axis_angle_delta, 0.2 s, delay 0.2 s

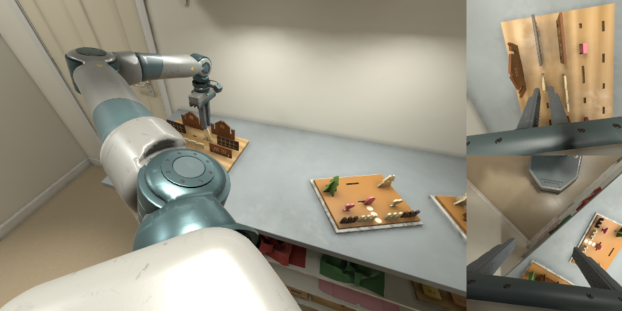R 601 -25 300, 0 0 -100, 0 100 0, 128. L 230 811 110, 0 0 -100, -74 -67 0, 18. Base. Head 69 43. Camera 84 81 606, 26 68 -68, 93 -36 0

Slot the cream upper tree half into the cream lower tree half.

right position: 0.0 0.0 0.0; rotation: 0.65 -0.76 0.02 0.1
left position: 0.0 0.0 -2.3; rotation: 0.28 -0.25 -0.93 0.2
base: 0.0 0.0 0.0
